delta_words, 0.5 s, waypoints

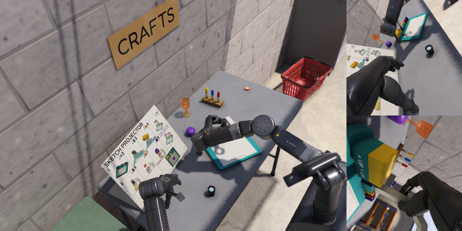R 140 1155 1072, 89 25 39, -41 3 91, 12, tips 13 32 124, 22 59 125, 8 59 125, -10 43 57, -20 38 54. L -114 1105 646, 0 100 0, -40 0 -92, 96, tips 15 12 123, 21 -106 124, 4 -106 125, -13 -107 122, -28 -104 102. Base. Camera 1277, -7 70 71, 99 10 0

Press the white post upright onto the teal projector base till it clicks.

R right 1 up 3 tipaway 0 close 12t506529488i498485494m498487494r500499499l501500500 L right 1 up 1 near 1 tipaway 0 B500500500
